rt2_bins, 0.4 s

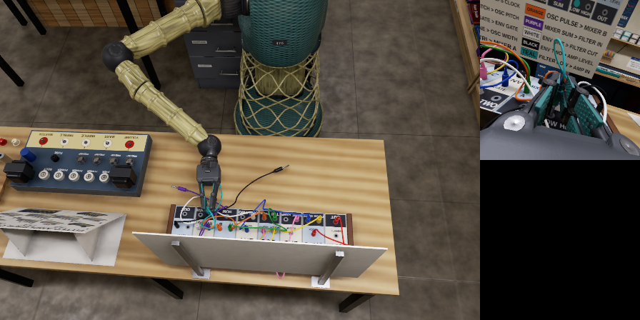R 939 -214 952, 100 10 -2, 10 -100 0, 12. Base. Camera 1381 20 2160, -46 -10 -88, -9 99 -7

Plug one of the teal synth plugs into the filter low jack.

0 128 128 121 128 128 128 255 128 128 128
